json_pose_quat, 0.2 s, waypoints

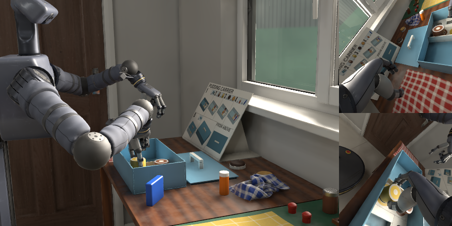R 392 -117 73, 11 1 -99, -11 99 -1, 46, tips 15 15 124, 24 77 126, 7 77 125, -10 43 56, -22 42 51. L 500 219 168, 0 0 -100, -82 57 0, 53, tips 15 -13 124, 24 -80 125, 6 -81 126, -10 -40 66, -21 -39 60. Base. Camera 224 -1504 508, 20 96 -19, 98 -21 -3
{"right": {"position": [0.392, -0.117, 0.073], "rotation": [0.054, -0.057, 0.997, 0.000], "gripper": 0.046, "thumb": [0.015, 0.015, 0.124], "index": [0.024, 0.077, 0.126], "middle": [0.007, 0.077, 0.125], "ring": [-0.010, 0.043, 0.056], "little": [-0.022, 0.042, 0.051]}, "left": {"position": [0.500, 0.219, 0.168], "rotation": [0.001, -0.462, 0.887, 0.000], "gripper": 0.053, "thumb": [0.015, -0.013, 0.124], "index": [0.024, -0.080, 0.125], "middle": [0.006, -0.081, 0.126], "ring": [-0.010, -0.040, 0.066], "little": [-0.021, -0.039, 0.060]}, "base": [0.000, 0.000, 0.000]}

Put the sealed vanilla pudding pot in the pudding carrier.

{"right": {"position": [0.392, -0.117, 0.058], "rotation": [0.055, -0.057, 0.997, 0.000], "gripper": 0.032, "thumb": [0.016, 0.030, 0.122], "index": [0.023, 0.069, 0.125], "middle": [0.006, 0.070, 0.123], "ring": [-0.011, 0.043, 0.056]}, "left": {"index": [0.024, -0.081, 0.125], "ring": [-0.010, -0.040, 0.065]}}
